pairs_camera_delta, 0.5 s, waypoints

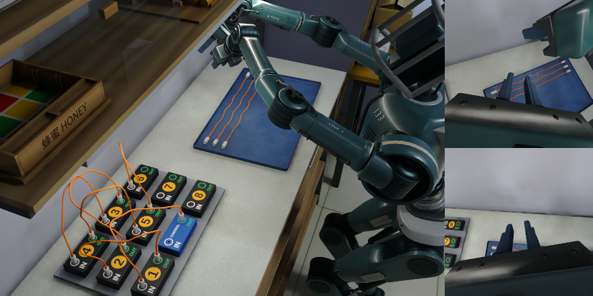R -70 -351 1607, -63 54 56, 10 -65 75, 24. L -10 -278 1528, -36 23 90, 82 -38 42, 24. Base. Camera 1882, 0 -76 -65

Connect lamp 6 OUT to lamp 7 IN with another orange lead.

R: position x=+0 y=+0 z=+1 rotation rx=-0.1 ry=+0.0 rz=+0.0 | L: position x=+0 y=+0 z=+1 rotation rx=-0.1 ry=+0.0 rz=+0.0 | base forward=+0 left=-80 turn_left=-3.3
